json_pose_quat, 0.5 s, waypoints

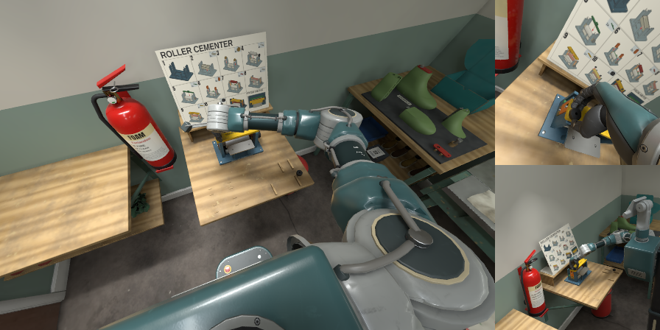R 592 -55 149, 1 0 -100, 100 -8 1, 19, tips 9 29 124, 25 62 125, 7 65 126, -11 43 56, -22 42 51. Base. Head -19 59. Camera 119 -24 689, 48 -16 -86, -32 -95 0
{"arm": {"position": [0.592, -0.055, 0.149], "rotation": [0.001, 0.733, 0.680, 0.003], "gripper": 0.019, "thumb": [0.009, 0.029, 0.124], "index": [0.025, 0.062, 0.125], "middle": [0.007, 0.065, 0.126], "ring": [-0.011, 0.043, 0.056], "little": [-0.022, 0.042, 0.051]}, "base": [0.000, 0.000, 0.000], "head": [-0.328, 1.033]}

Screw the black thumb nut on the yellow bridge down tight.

{"arm": {"rotation": [0.001, 0.735, 0.678, 0.002], "gripper": 0.035, "thumb": [0.012, 0.019, 0.124], "index": [0.025, 0.074, 0.125], "middle": [0.006, 0.074, 0.126], "ring": [-0.011, 0.043, 0.059], "little": [-0.021, 0.040, 0.053]}}
